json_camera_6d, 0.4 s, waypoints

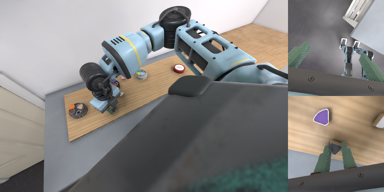R -150 64 466, 1 59 81, 53 -69 49, 23. L -386 262 124, 1 59 81, 70 -58 42, 110. Base. Head -46 54. Camera 1252, 0 -58 -81
{"right": {"position": [-0.150, 0.064, 0.466], "rotation": [-0.849, -0.426, 0.313, 0.528, -0.690, 0.495], "gripper": 0.023}, "left": {"position": [-0.386, 0.262, 0.124], "rotation": [-0.717, -0.562, 0.411, 0.697, -0.584, 0.417], "gripper": 0.110}, "base": [0.000, 0.000, 0.000], "head": [-0.800, 0.949]}

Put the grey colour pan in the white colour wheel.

{"right": {"position": [-0.150, 0.051, 0.448], "rotation": [-0.849, -0.426, 0.313, 0.528, -0.690, 0.495], "gripper": 0.020}, "left": {"position": [-0.386, 0.262, 0.125], "rotation": [-0.717, -0.562, 0.411, 0.697, -0.584, 0.417], "gripper": 0.110}, "base": [0.000, 0.000, 0.000], "head": [-0.799, 0.948]}
